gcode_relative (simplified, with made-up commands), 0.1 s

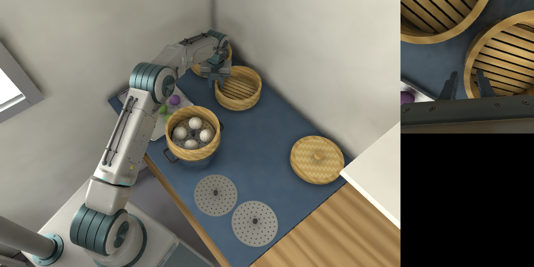R 730 123 49, 0 0 -100, 48 -88 0, 34. Camera 67 -350 1042, 38 34 -86, 59 -81 -5

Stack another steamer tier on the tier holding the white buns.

G91 G1 X0.1 Y0.0 Z-4.0
